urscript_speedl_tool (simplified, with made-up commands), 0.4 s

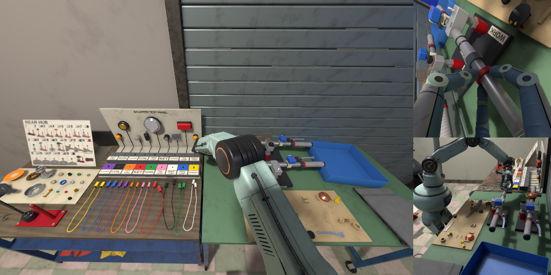R 182 612 504, 85 53 2, -53 85 -2, 22, tips 0 -14 144, 19 10 146, -18 11 146. Base. Camera 739, 0 64 77, 100 0 0

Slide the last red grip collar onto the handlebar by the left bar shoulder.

speedl(in_tool([0.000, -0.020, 0.032, 0.00, 0.00, 0.00]), a=5)
rq_move(243)
set_thumb([0.000, 0.000, 0.000])
set_index([0.000, 0.000, 0.000])
set_middle([0.000, 0.000, 0.000])
set_base([0.000, 0.000, 0.000])
